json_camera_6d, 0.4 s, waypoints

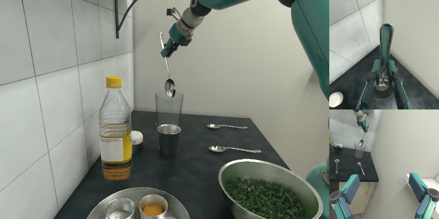R 750 -188 734, -90 -11 42, 39 -62 68, 96. L 8 -229 836, -47 46 75, 78 -19 60, 13. Camera 1213, 3 -94 -33
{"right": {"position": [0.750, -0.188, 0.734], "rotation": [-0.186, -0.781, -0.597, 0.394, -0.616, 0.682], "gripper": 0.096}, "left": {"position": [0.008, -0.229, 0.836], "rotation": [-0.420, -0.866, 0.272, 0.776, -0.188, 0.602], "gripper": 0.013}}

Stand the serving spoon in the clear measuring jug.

{"right": {"position": [0.750, -0.188, 0.734], "rotation": [-0.186, -0.780, -0.597, 0.394, -0.616, 0.682], "gripper": 0.096}, "left": {"position": [0.002, -0.157, 0.867], "rotation": [-0.474, -0.802, 0.365, 0.776, -0.185, 0.603], "gripper": 0.000}}
